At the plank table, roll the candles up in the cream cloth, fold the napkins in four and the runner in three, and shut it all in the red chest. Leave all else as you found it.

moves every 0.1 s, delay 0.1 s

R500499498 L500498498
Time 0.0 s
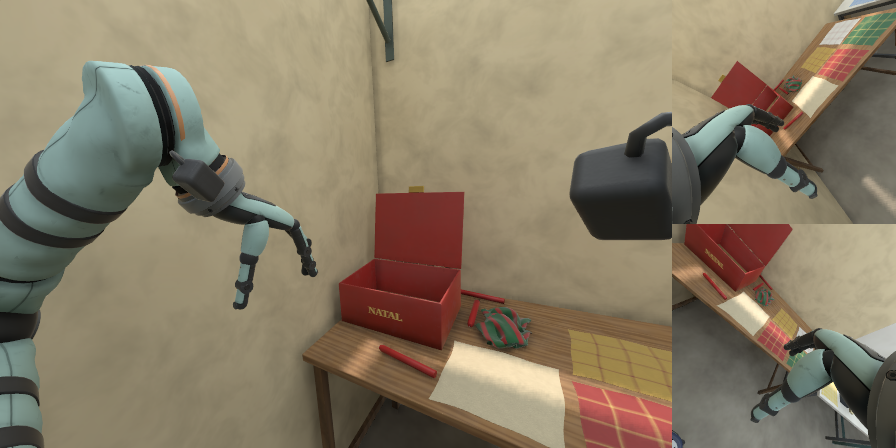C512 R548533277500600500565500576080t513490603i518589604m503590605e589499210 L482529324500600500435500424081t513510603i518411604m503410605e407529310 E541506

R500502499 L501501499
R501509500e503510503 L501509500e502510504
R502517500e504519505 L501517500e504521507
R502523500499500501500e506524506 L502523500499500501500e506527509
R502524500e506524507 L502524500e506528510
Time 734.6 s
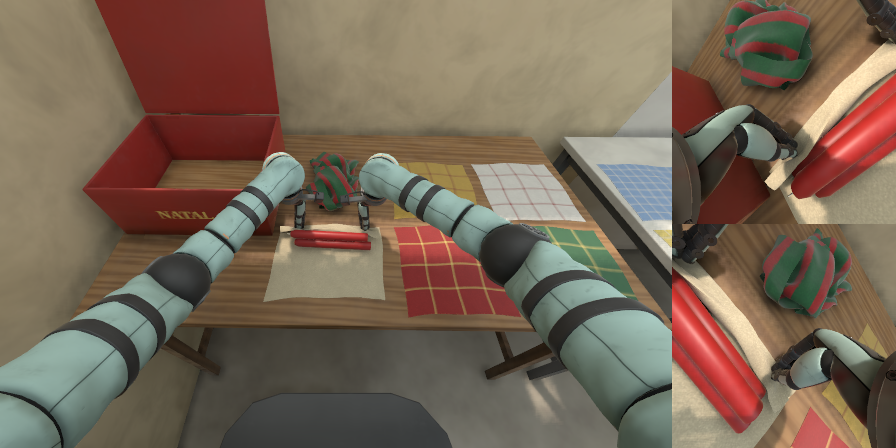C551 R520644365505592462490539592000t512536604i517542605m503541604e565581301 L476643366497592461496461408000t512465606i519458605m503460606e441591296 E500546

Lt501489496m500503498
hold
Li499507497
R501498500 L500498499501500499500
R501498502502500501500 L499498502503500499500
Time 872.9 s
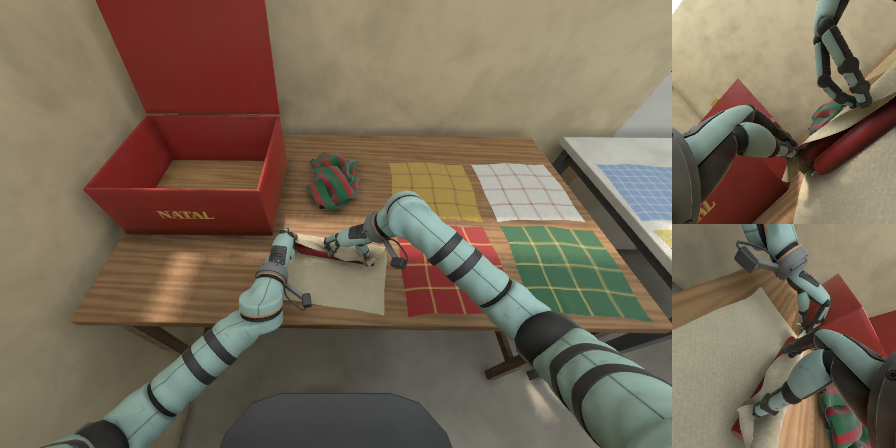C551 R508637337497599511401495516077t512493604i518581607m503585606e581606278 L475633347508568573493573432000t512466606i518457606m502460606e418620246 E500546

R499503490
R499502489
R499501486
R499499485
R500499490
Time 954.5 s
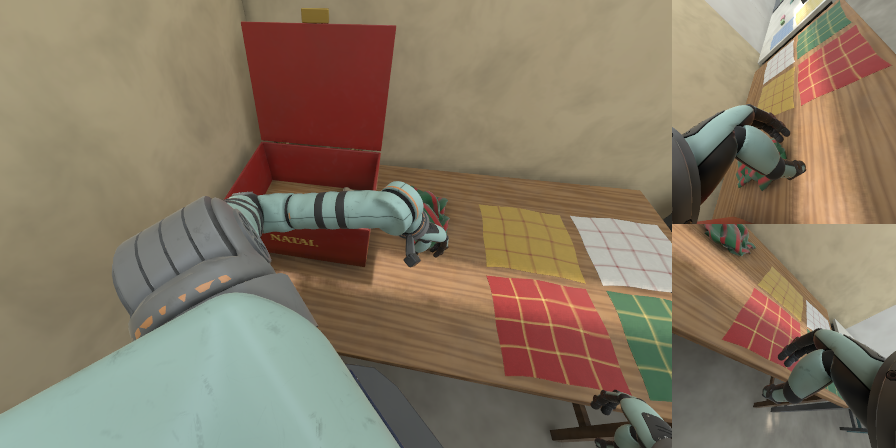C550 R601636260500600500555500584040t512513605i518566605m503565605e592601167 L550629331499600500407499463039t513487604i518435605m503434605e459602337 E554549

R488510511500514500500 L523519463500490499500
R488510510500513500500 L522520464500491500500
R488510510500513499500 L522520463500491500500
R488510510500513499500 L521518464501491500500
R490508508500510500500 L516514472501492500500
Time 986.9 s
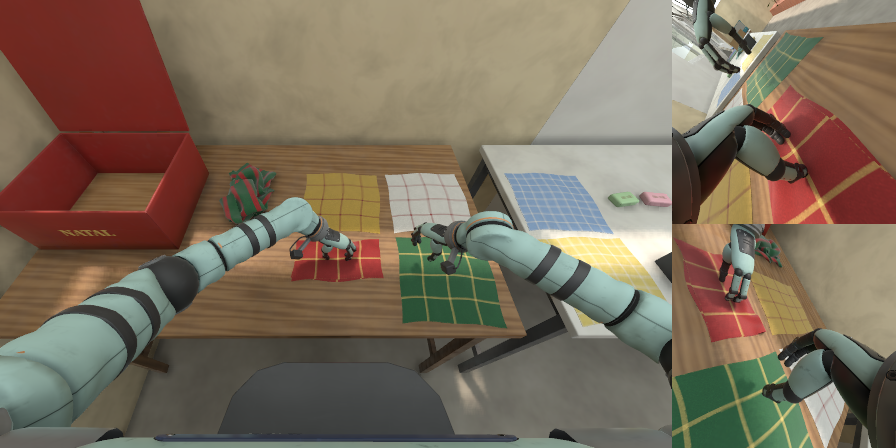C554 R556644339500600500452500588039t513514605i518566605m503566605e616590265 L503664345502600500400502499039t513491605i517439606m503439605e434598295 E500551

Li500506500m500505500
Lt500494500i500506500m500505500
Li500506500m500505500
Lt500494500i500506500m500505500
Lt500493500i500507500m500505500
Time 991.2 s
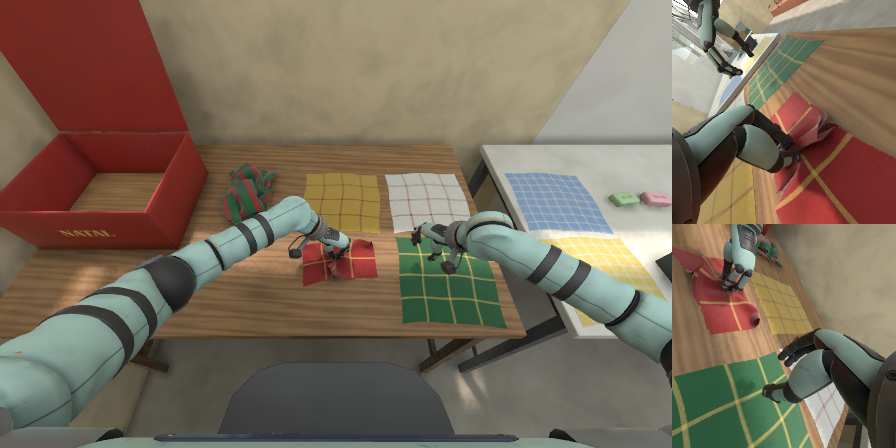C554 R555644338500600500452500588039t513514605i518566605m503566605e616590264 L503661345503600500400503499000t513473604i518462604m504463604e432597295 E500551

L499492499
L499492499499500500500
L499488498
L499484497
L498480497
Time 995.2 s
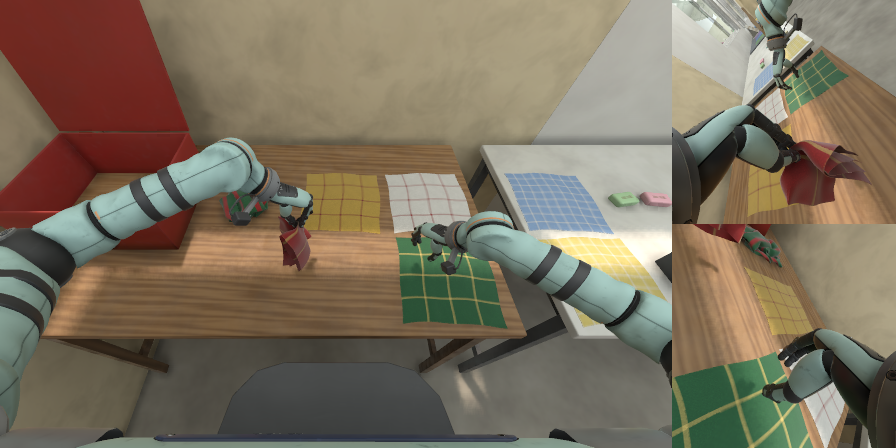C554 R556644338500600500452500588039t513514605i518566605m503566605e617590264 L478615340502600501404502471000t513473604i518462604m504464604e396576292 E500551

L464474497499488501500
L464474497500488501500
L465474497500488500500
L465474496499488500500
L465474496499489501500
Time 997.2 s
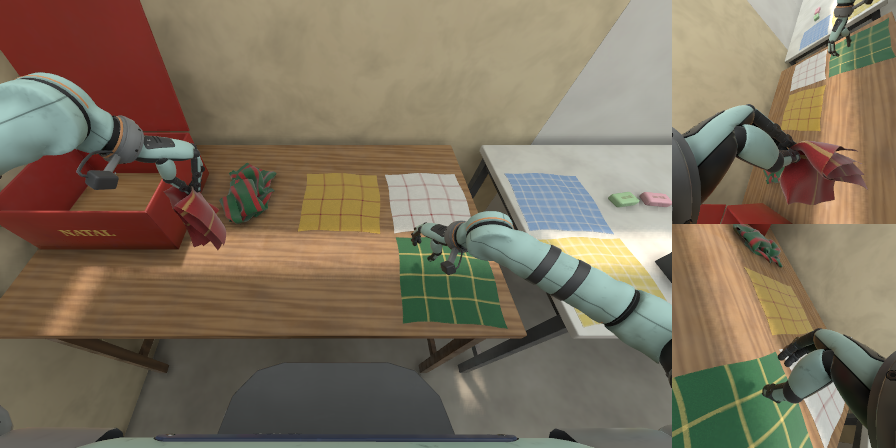C554 R556644338500600500452500588039t513514605i518566605m503566605e617590264 L438586338500600500428500431000t513473604i518462604m504464604e371548269 E500551

hold
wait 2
B498504496
B496511488
L498499497 B493520478
B489529469
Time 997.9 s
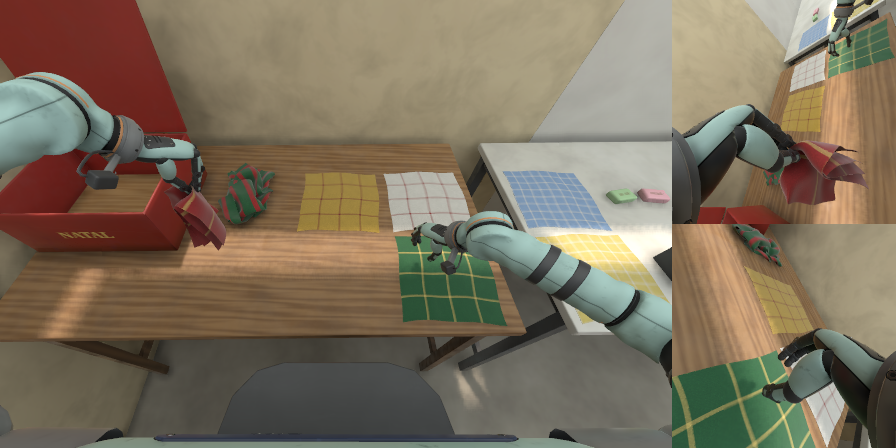C554 R555644338500600500452500588039t513514605i518566605m503566605e614590262 L437586338499600500428500431000t513473604i518462604m504464604e368548269 E500551

B486536461
B484543453
B483550447
B482555441
B480559437
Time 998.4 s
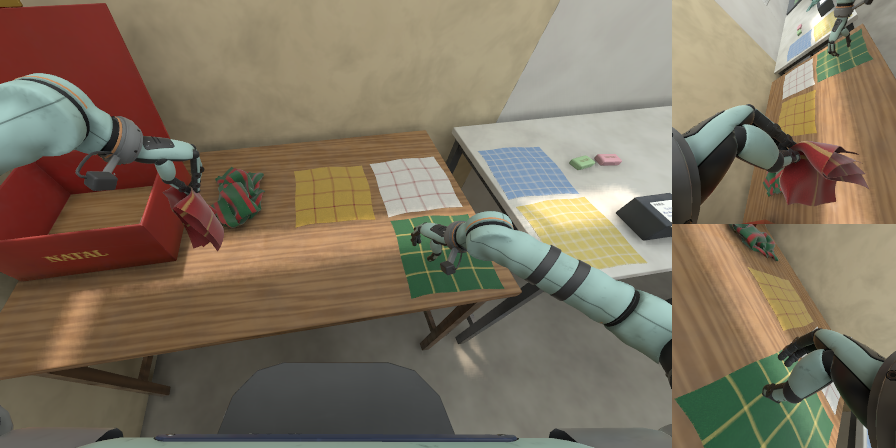C553 R555644339500600500452500588039t513514605i518566605m503566605e613590261 L437586338499600501428500431000t513473604i518462604m504464604e368548271 E500551

B479562434
B479564432
B479563432
B479563433
B480561435
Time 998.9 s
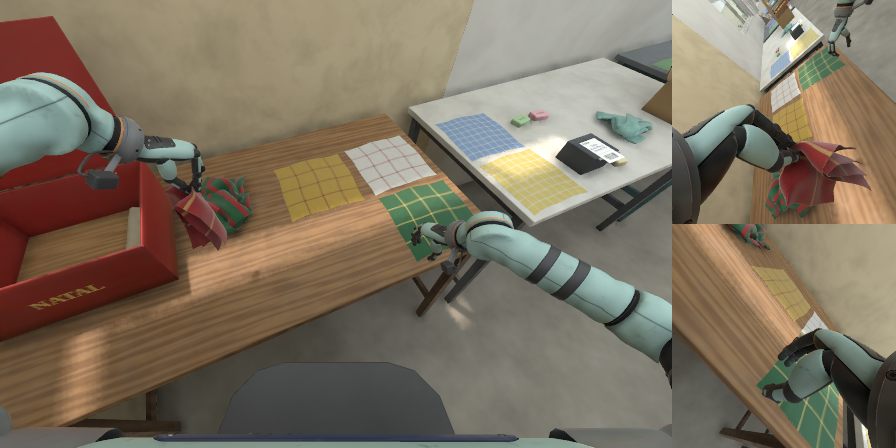C553 R556644339500600500452500588039t513514605i518566605m503566605e614591261 L438586338500600501428500431000t513473604i518462604m504464604e369548272 E500551

B481557439
B482552444
B483546450
B486539457
B489532465
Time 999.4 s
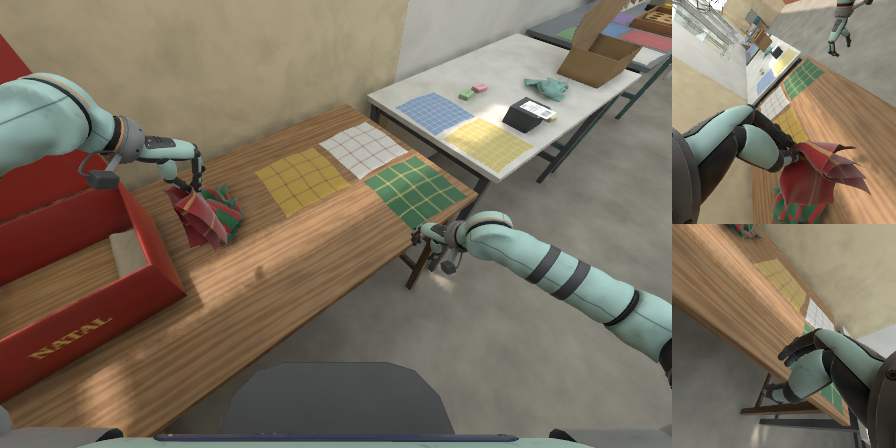C553 R556644339500600500452500588039t513514605i518566605m503566605e617590263 L438587338500600501428500431000t513473604i518462604m504464604e371548271 E500551

B491524474
B494516483
B497508492
hold
hold
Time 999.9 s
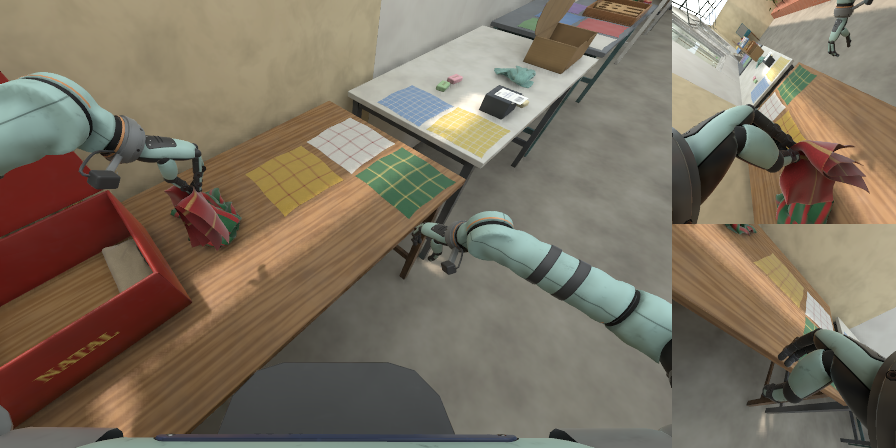C554 R556644339500600500452500588039t513514605i518566605m503566605e618590265 L439587338500600500428500431000t513473604i518462604m504464604e373548269 E500551

hold
hold
hold
hold
E513500
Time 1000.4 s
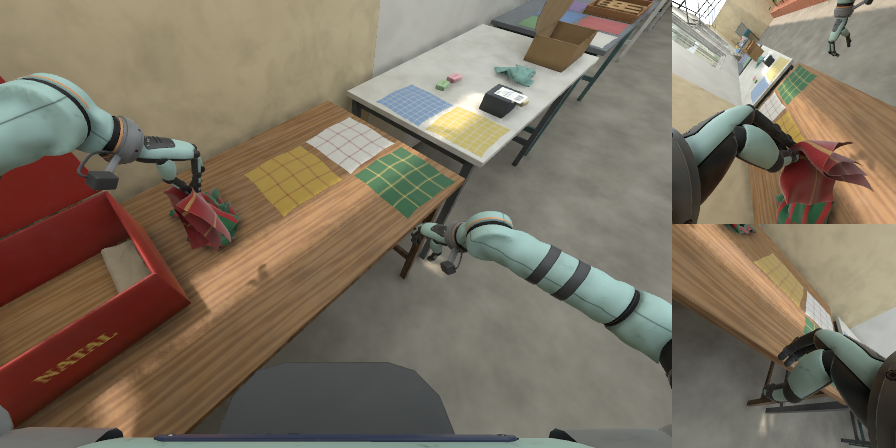C554 R556644338500600500452500588039t513514605i518566605m503566605e617590264 L438586338500600500428500431000t513473604i518462604m504464604e371548268 E500551

E539498
E572496
E604495
E625494
E633493
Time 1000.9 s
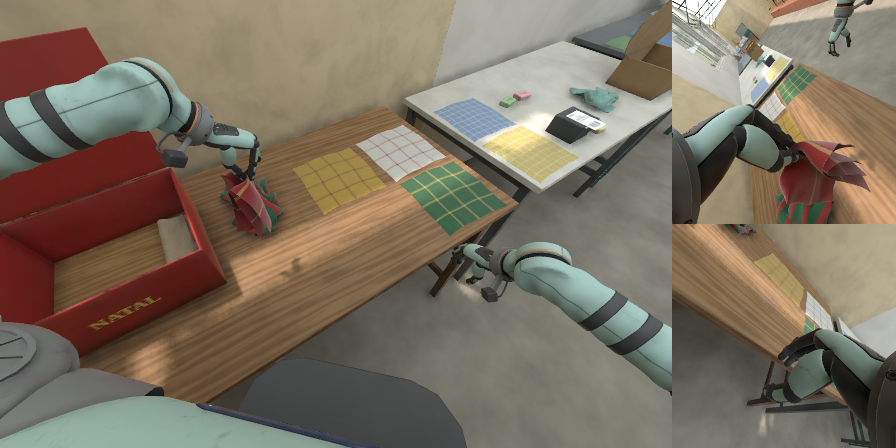C553 R587644314500600500483500599039t513514605i518566605m503566605e621591225 L476587352500600501409500458000t513473604i518462604m504464604e390548308 E519551

E626493
E604494
E571496
hold
hold
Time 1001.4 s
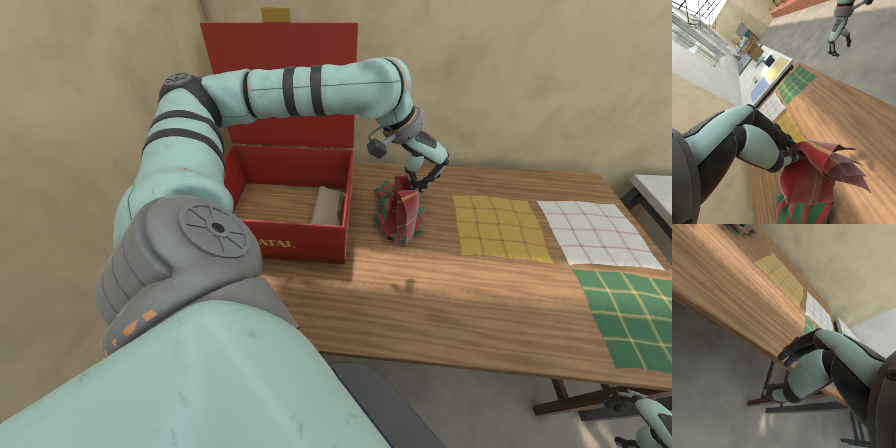C550 R619645252500600500540500592039t513514605i518566605m503566605e597592159 L546588345500600501401500515000t513473604i518462604m504464604e451549356 E552549

hold
hold
hold
hold
hold
L490498506501500501500
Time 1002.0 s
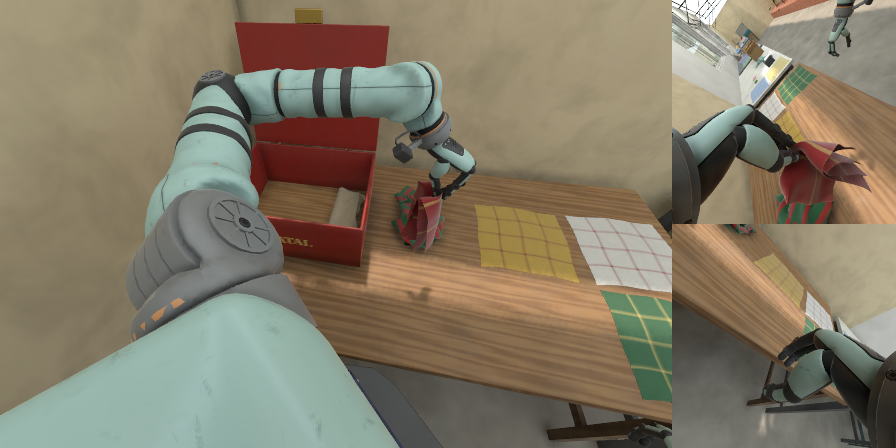C550 R619645249500600500543500590039t513514605i518566605m503566605e595592156 L550588344500600501402500518000t513473604i518462604m504464604e455549357 E554549

L480498514502500502500
L473498520503499503500
L468498524503499504500
L466498525504500504500
L467498525504500504500
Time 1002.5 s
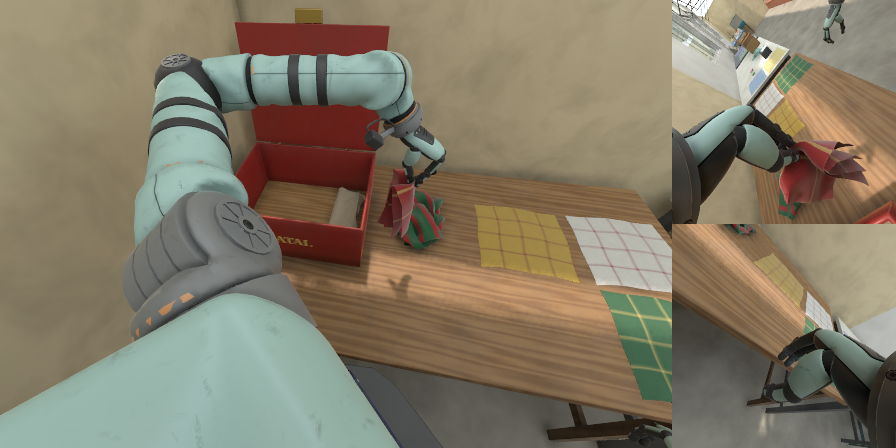C550 R619645249500600500543500590039t513514605i518566605m503566605e595592156 L535587356495600506402494517000t513473604i518462604m504464604e442540353 E554549

L468498525503499504500
L467498524503499504500
L467497524504500504500
L467497525504500504500
L467498524503499504500
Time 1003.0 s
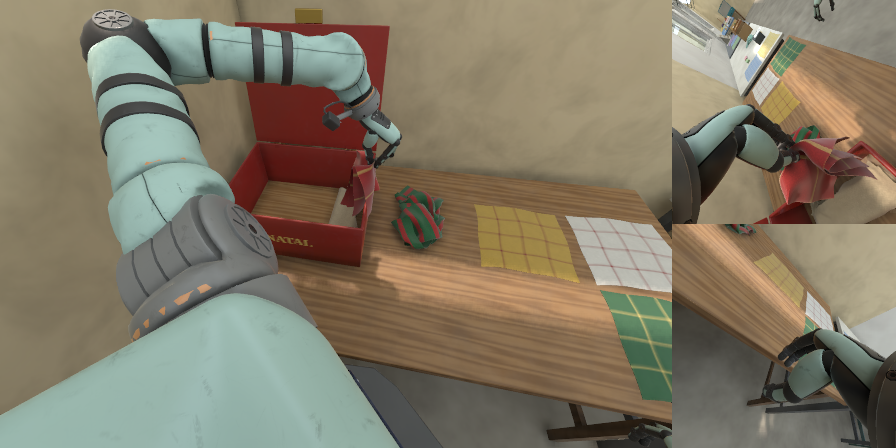C550 R619645249500600500543500590039t513514605i518566605m503566605e595592156 L517587371488598513402486516000t513473604i518462604m504464604e434525344 E554549

L467498524503499505500
L467498525504499505500
L467498525504499504500
L466498524504500504500
L466498524504500504500
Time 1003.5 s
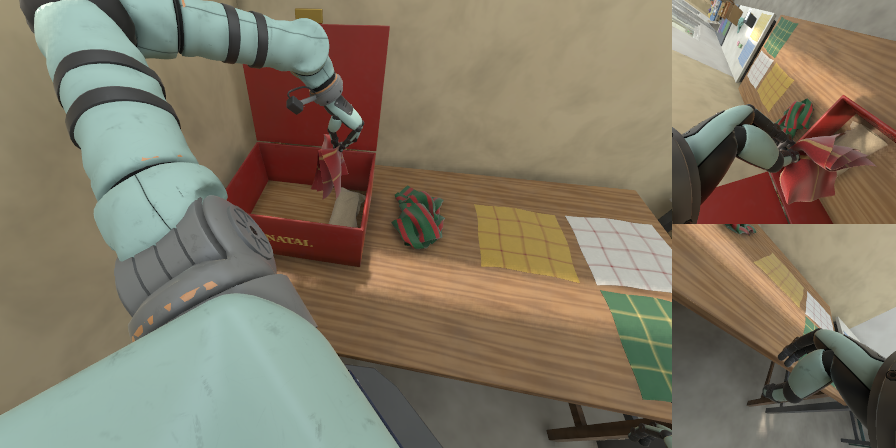C550 R619645249500600500543500590039t513514605i518566605m503566605e595592156 L498587385481596519403478514000t513473604i518462604m504464604e432516339 E554549

L467499524504499504500
L470499522504499504500
L481498513
hold
hold
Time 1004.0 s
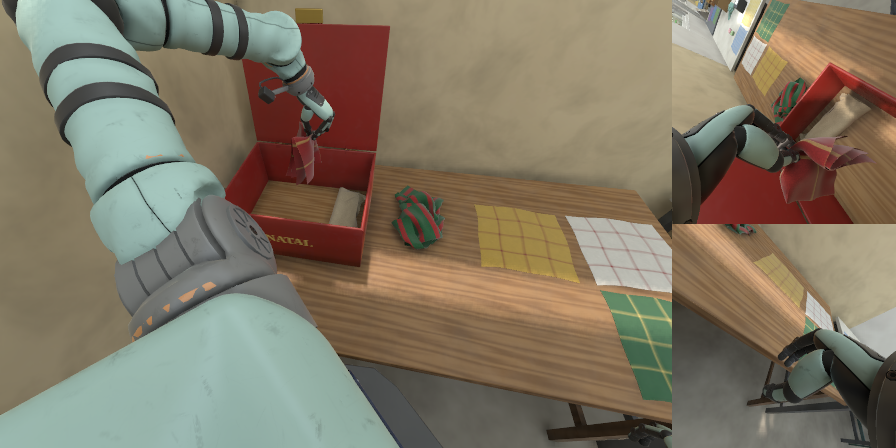C550 R620645249500600500543500590039t513514605i518566605m503566605e595592156 L486587395476594523404473512000t513473604i518462604m504464604e431515337 E554549

L500498498500500501500
hold
hold
hold
hold
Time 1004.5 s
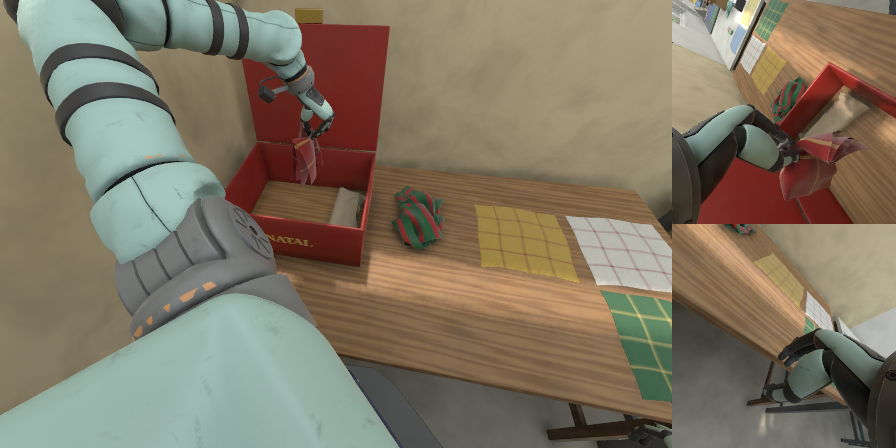C550 R619645249500600500543500590039t513514605i518566605m503566605e595592156 L486587395475594523405472512000t513473604i518462604m504464604e431515337 E554549

hold
hold
hold
hold
hold
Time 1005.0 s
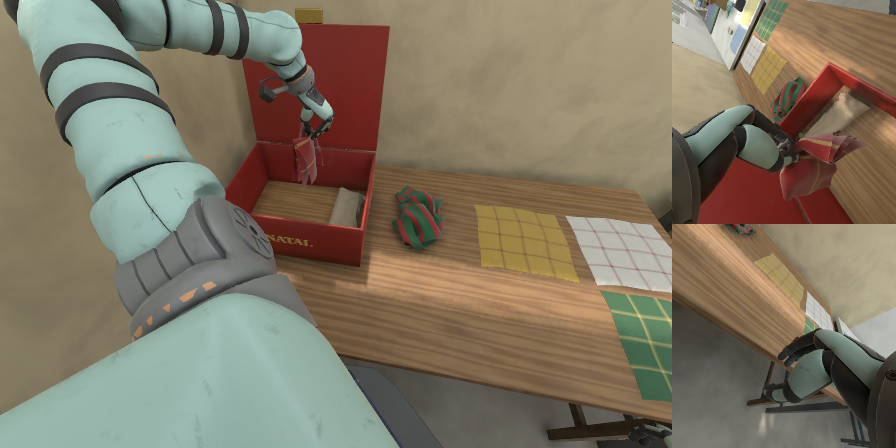C550 R619645249500600500543500590039t513514605i518566605m503566605e595592156 L486587395475594523405472512000t513473604i518462604m504464604e431515337 E554549

hold
hold
hold
hold
hold
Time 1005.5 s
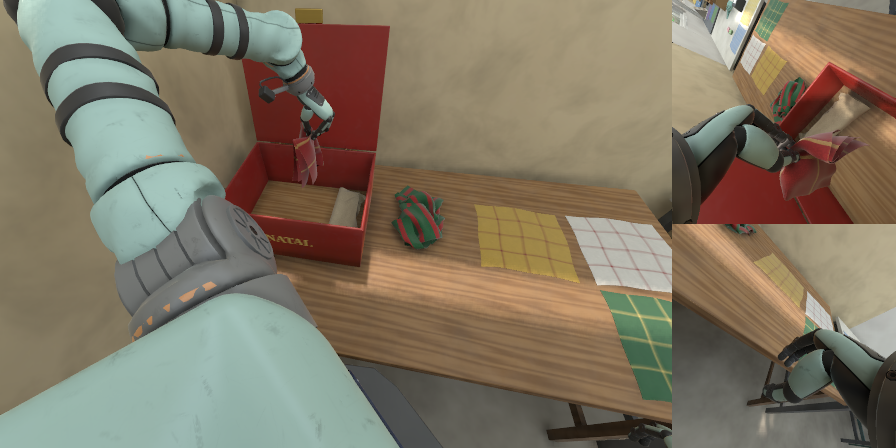C550 R619645249500600500543500590039t513514605i518566605m503566605e595592156 L486587395475594523405472512000t513473604i518462604m504464604e431515337 E554549

hold
hold
hold
hold
L491501504502500501500
L482504510503499502500
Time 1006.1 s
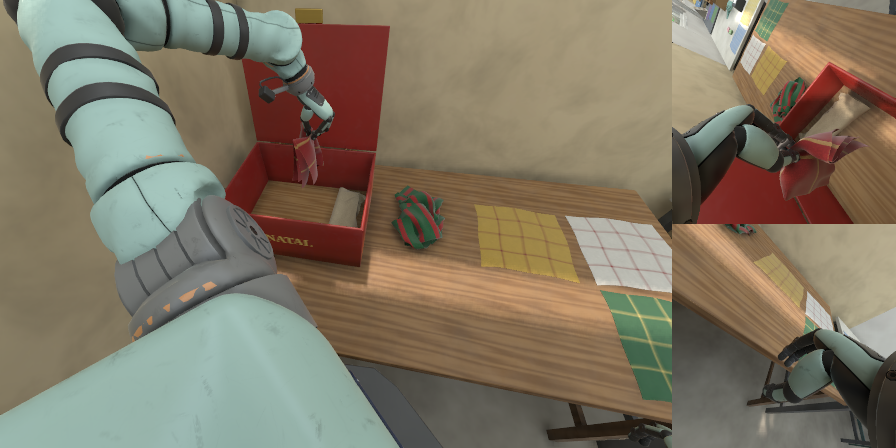C550 R619645249500600500543500590039t513514605i518566605m503566605e595592156 L485587396475594524405472511000t513473604i518462604m504464604e431515337 E554549

L476507515503499502500
L471508518504499503500
L469508519504499504500
L470508519504499504500
L470508519504499503500
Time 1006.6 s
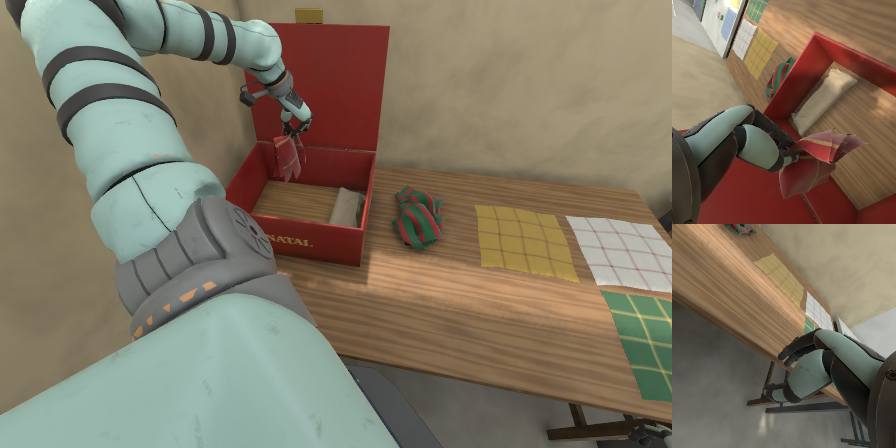C550 R619645249500600500543500590039t513514605i518566605m503566605e595592156 L470593407469591529406466508000t513473604i518462604m504464604e431517338 E554549

L470507518504499503500
L470507518505499503500
L470508518505499504500
L472512517504499504500
L475518516504499503500
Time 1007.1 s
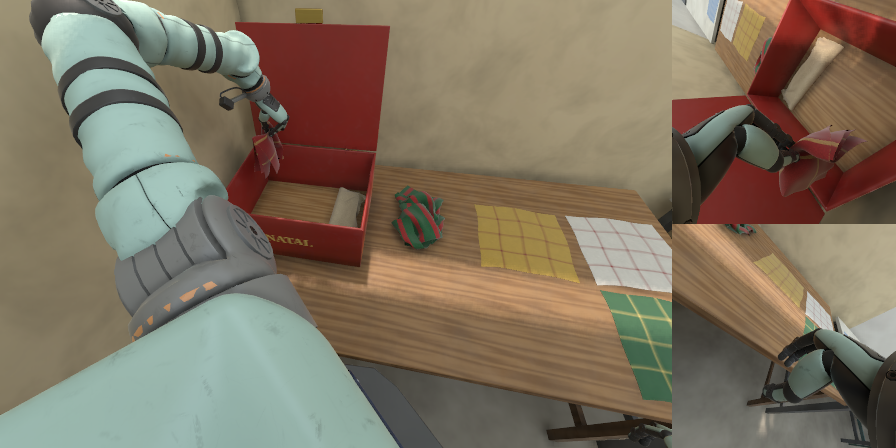C550 R619645249500600500543500590039t513514605i518566605m503566605e595592156 L453599418464587535408460503000t513473604i518462604m504464604e431523341 E554549

L480524513
L485530510
L490533507
L494535504
L497535501
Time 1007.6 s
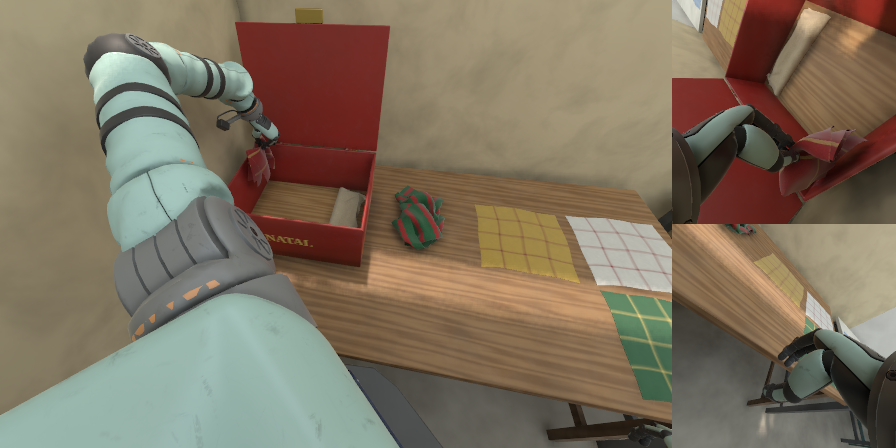C550 R619645249500600500543500590039t513514605i518566605m503566605e595592156 L445616424463585536409459502000t513473604i518462604m504464604e433536347 E554549

L499534500
L500526500
L500518499e501518503
L500508498e497511499
L500501498e499504500
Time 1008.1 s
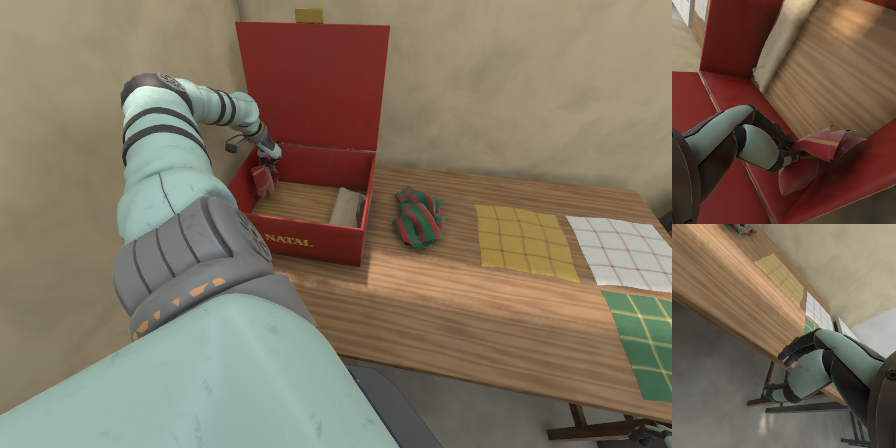C550 R619645248500600500543500590039t513514605i518566605m503566605e595592155 L445630424463585536409459502000t513473604i518462604m504464604e433547349 E554549

hold
hold
hold
hold
hold
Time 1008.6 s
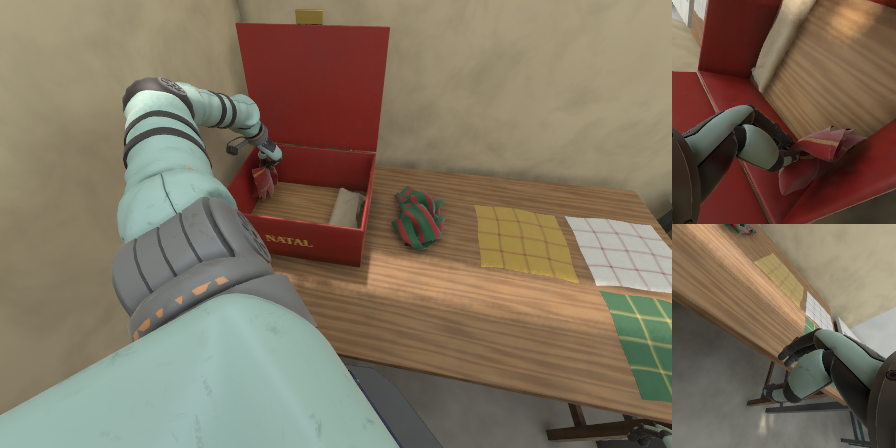C550 R620646249500600500543500590039t513514605i518566605m503566605e595592156 L445630425463585537409459502000t513473604i518462604m504464604e434547349 E554549

L500497499
hold
hold
hold
hold
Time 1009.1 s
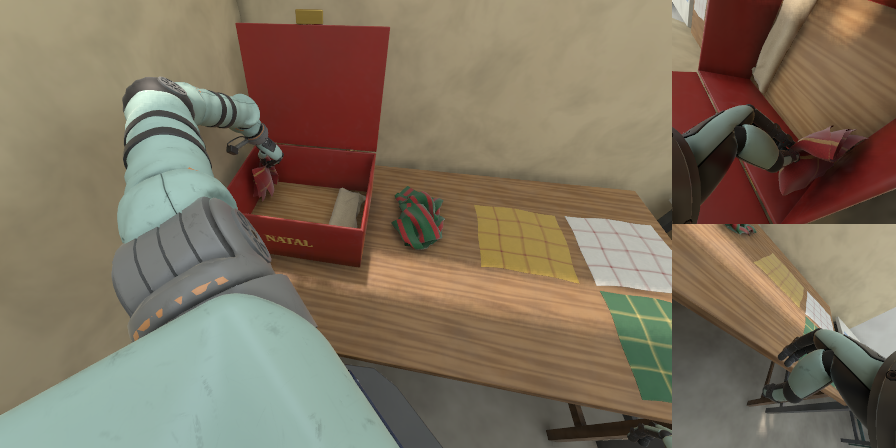C550 R620646249500600500543500590039t513514605i518566605m503566605e595592156 L445630425463585537409459502000t513473604i518462604m504464604e434547349 E554549

hold
L500497498
hold
L503500497498500500500
L506503497495500500500
L509506496493501500500
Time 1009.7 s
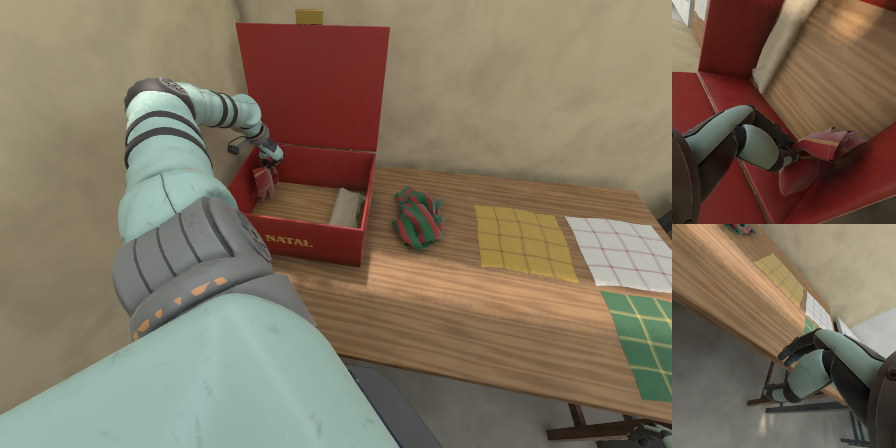C550 R620646249500600500543500590039t513514605i518566605m503566605e595592156 L447631424463587533409459504000t513473604i518462604m504464604e435549350 E554549

L512507496492501500500e509520504
L513507496494500500500e507520504
L512507495497500499500
L513506495
L514507495
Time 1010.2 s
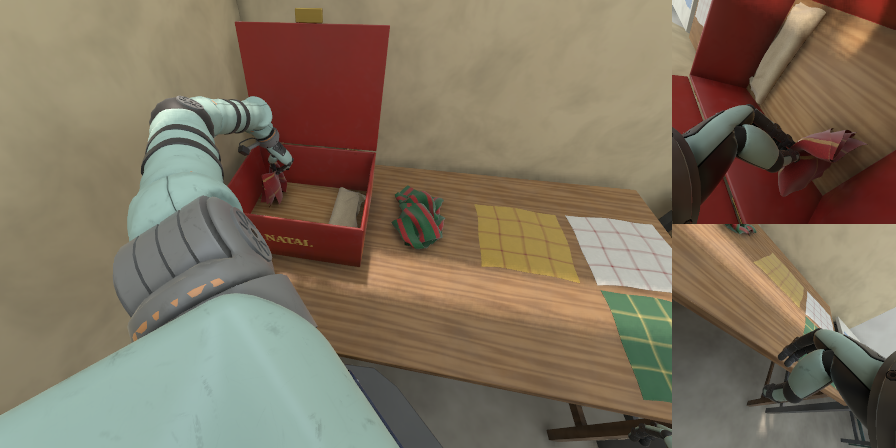C550 R619645248500600500543500590039t513514605i518566605m503566605e595592155 L454636422464590525409460508000t513473604i518462604m504464604e438556351 E554549

L514507495500500499500
L513507496
L513507497
L514508496500501499500
L513508496
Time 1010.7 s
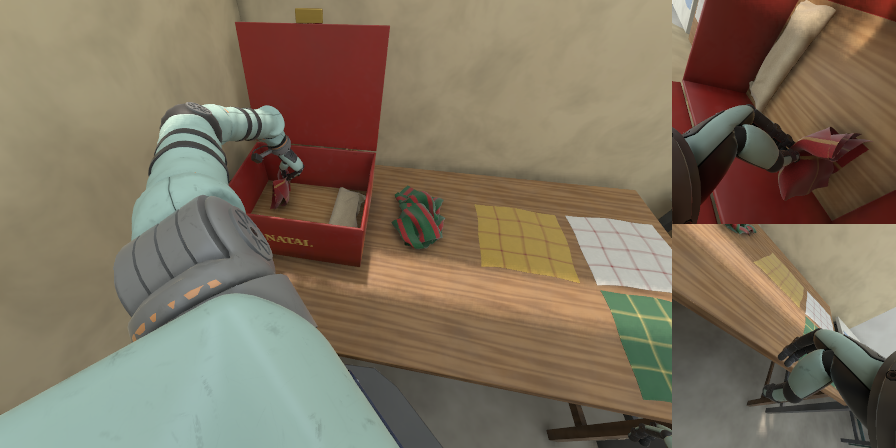C550 R619645248500600500543500590039t513514605i518566605m503566605e595592156 L462641420465590525408462509000t513473604i518462604m504464604e441559352 E554549

L512508496500500499500
L512509496500500499500
L512509497500500499500
L512509497500500499500
L512509497500500499500
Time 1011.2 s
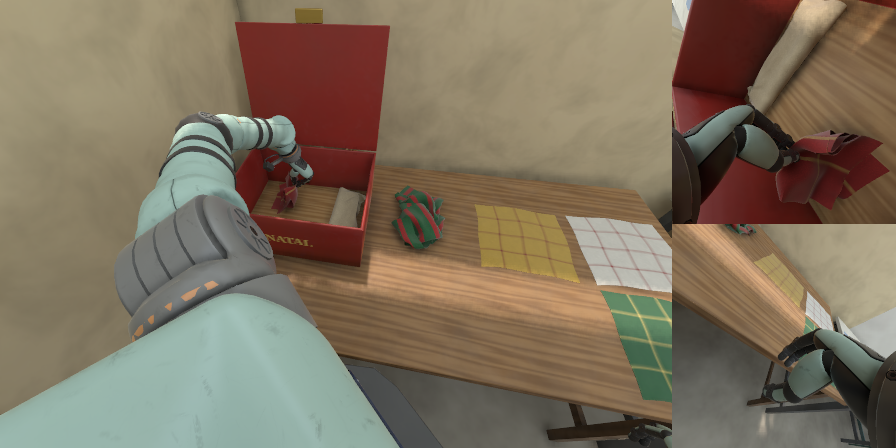C550 R619645249500600500543500590039t513514605i518566605m503566605e595592156 L468647419466591525407463509000t513473604i518462604m504464604e444563352 E554549

L512510496
L511509496500500499500
L511510497
L511510497500501499500
L511510496500501499500
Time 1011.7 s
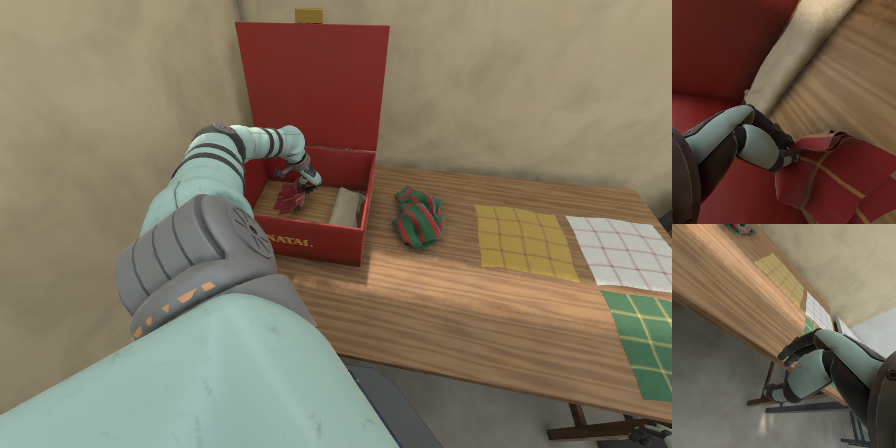C550 R619645249500600500543500590039t513514605i518566605m503566605e595592156 L475654418468592524407465510000t513473604i518462604m504464604e448569352 E554549

L511510497501500499500
L511510497501500499500
L512510497500500499500
L510507497
L507503497
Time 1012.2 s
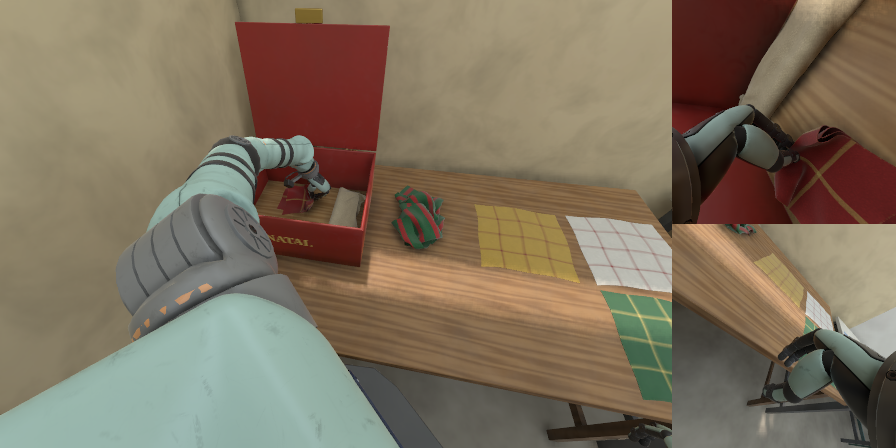C550 R619645248500600500543500590039t513514605i518566605m503566605e595592155 L481660417469592524406466510000t513473604i518462604m504464604e453574352 E554549

L504500498
hold
L500498499
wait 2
L501498498500500498500t502478491i498511494m500503497
L502498498500501496500t501491497i500494501m499491500
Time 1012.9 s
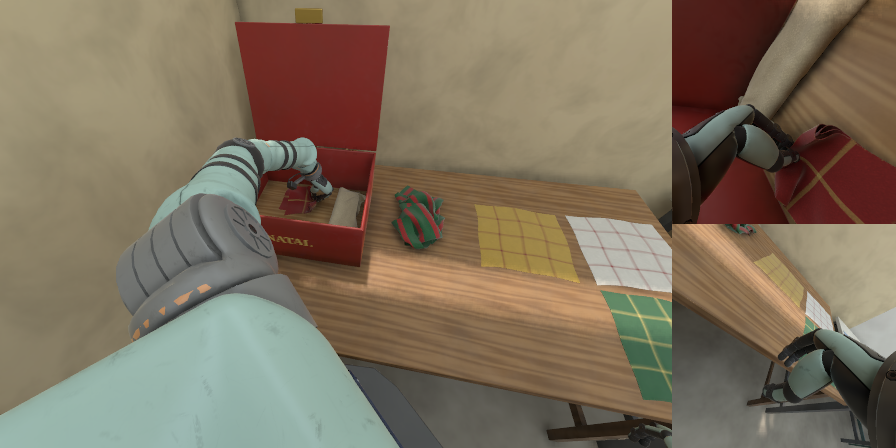C550 R619645248500600500543500590039t513514605i518566605m503566605e595592156 L482661417470592525406467510000t513473604i518462604m504464604e454575352 E554549

L502498498499501495500t500503500i500485502m499484502
L502498498499501495500t500507501i500483501m500481502
L503498498499501495500t500510502i500484500m500486501
L504499498499501495500t500506501i500492500
L503498498500501495500t500502500i500498500m500498500
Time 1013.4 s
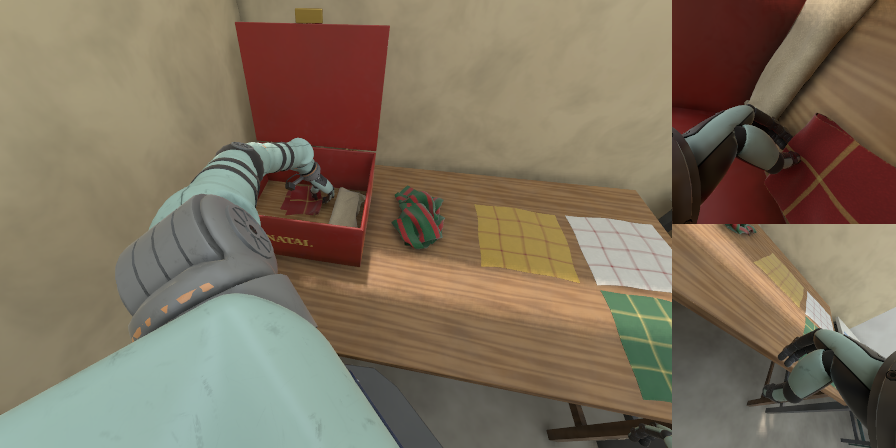C550 R619645248500600500543500590039t513514605i518566605m503566605e595592156 L484661416479595523404476512021t513477605i518444605m503444605e454578351 E554549

L503498498500501495500
L503498498499501495500
L503498498499501494500
L503498498499501495500
L503499498499501495500
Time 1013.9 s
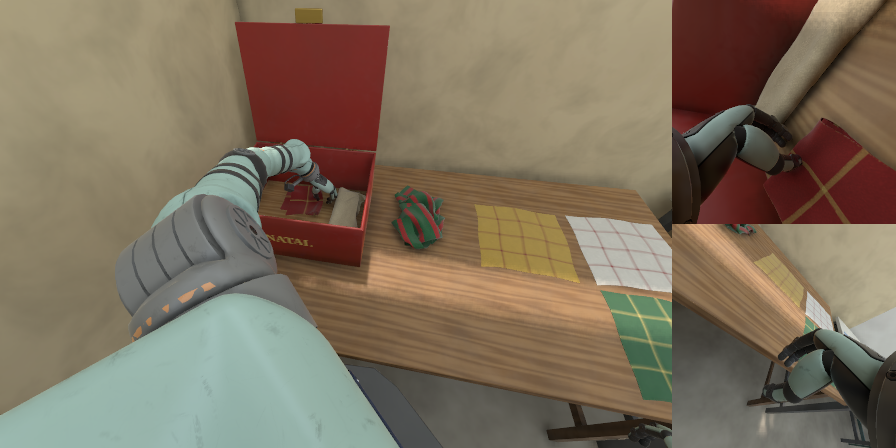C550 R619645249500600500543500590039t513514605i518566605m503566605e595592156 L487661416489597522402486515022t513478605i518443605m503443606e455580350 E554549

L504498498500501495500e505509498
L504498498500501496500e505508497
L502498498500501497500
hold
L500498498500500500500
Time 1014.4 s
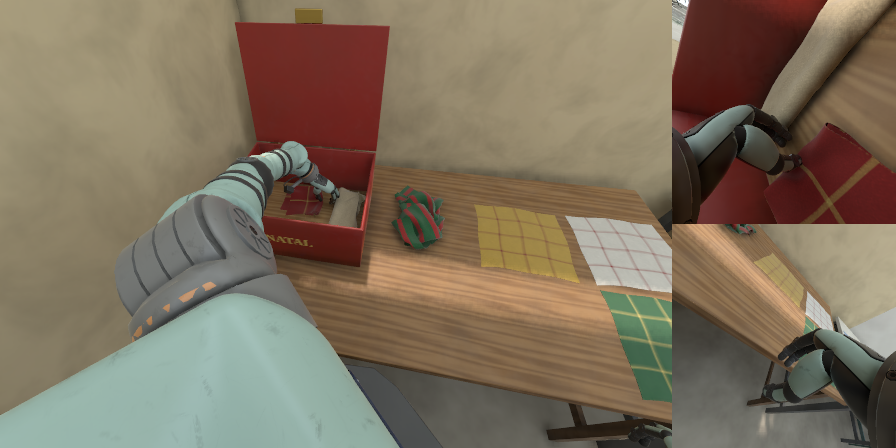C550 R619645249500600500543500590039t513514605i518566605m503566605e595592156 L489661415497598521402493517022t513478605i518443605m503443606e458583349 E554549

hold
hold
hold
L498487499500500501500t500504500i500496500m500496500
L496474498500499503500t500509500i500491500m500491500
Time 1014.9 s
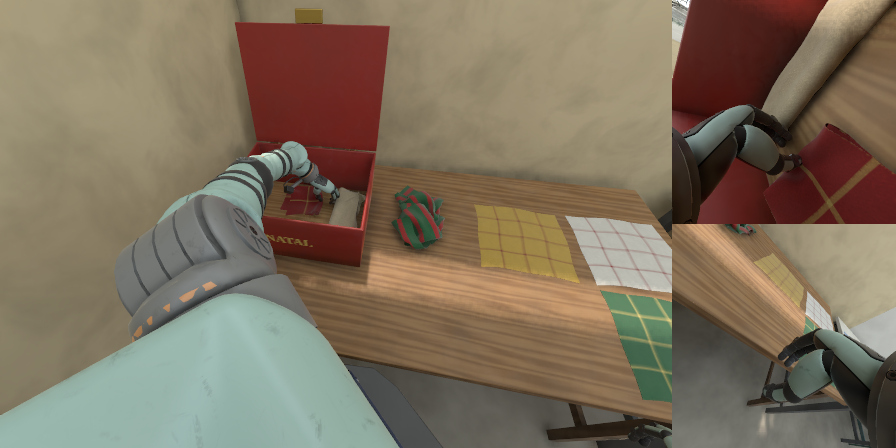C550 R619645248500600500543500590039t513514605i518566605m503566605e595592155 L488659415496598521402492517023t513479605i518443605m503443606e455581349 E554549

L492466494499499504500
L489462491499499505500
L488460491498499505500
L488460491498499506500
L488460490498499506500
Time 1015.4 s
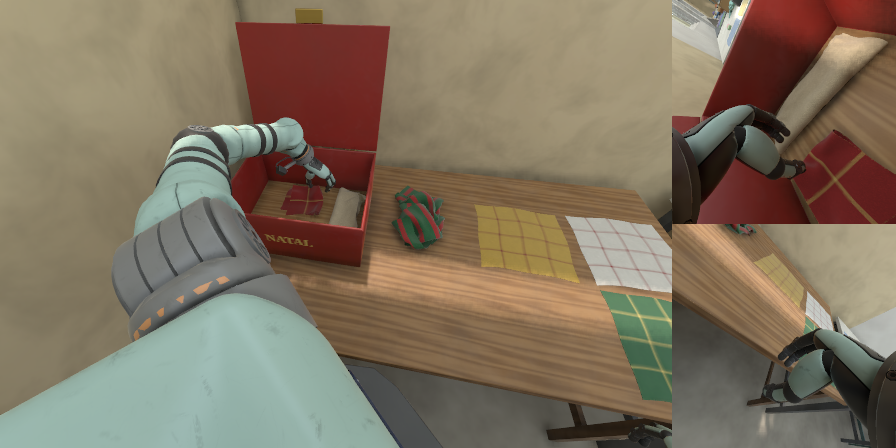C550 R619645249500600500543500590039t513514605i518566605m503566605e595592156 L483640412485597519403482514039t513487605i518435605m503434606e438563350 E554549

L487460490497500506500
L487460490497500507500
L487462491497499506500
L489469493497499504500
L493478495498499503500
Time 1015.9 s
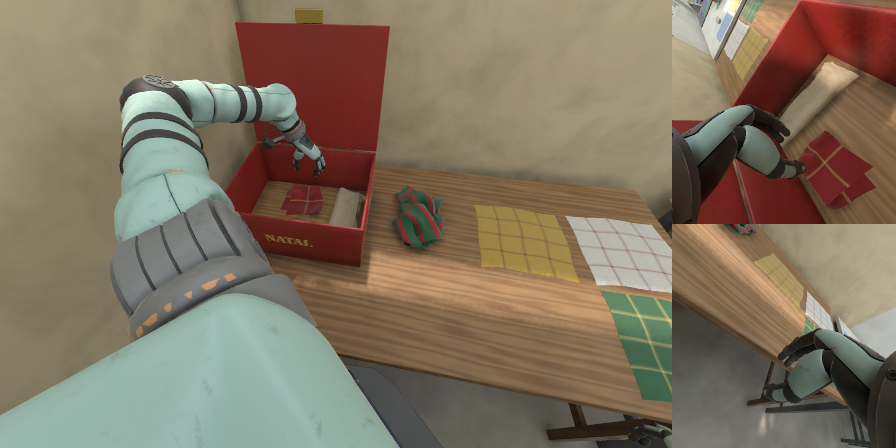C550 R619645249500600500543500590039t513514605i518566605m503566605e595592156 L476621407474595515405472514040t513487605i518434605m503434606e433544348 E554549

L496488497
L498495498500500501500
hold
hold
R499499499500501500500 L510496491499498498500
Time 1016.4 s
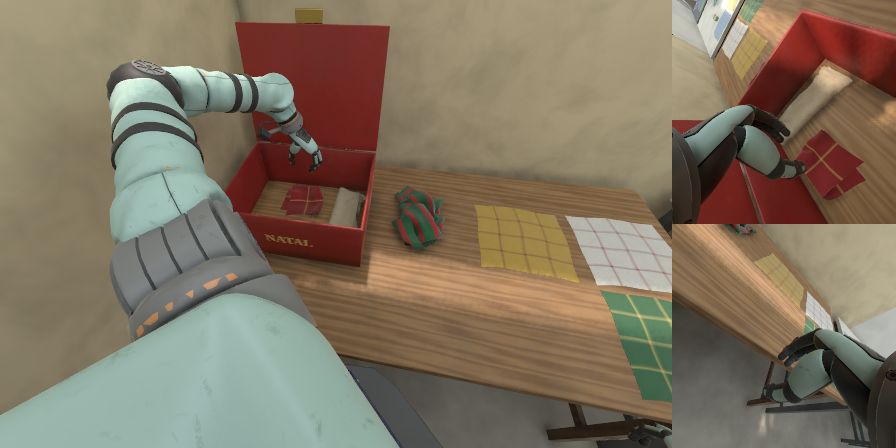C550 R619645249500600500543500590039t513514605i518566605m503566605e595592156 L475618407472595515406470514040t513487605i518434605m503434606e432542348 E554549

R498499501500502500500 L521494481498496497500
R497499502500503500500 L529492475498494496500
R496499502500503500500 L533491471498493496500
R496498502500503500500 L535491469498493495500
R496498502 L536491469498494495500
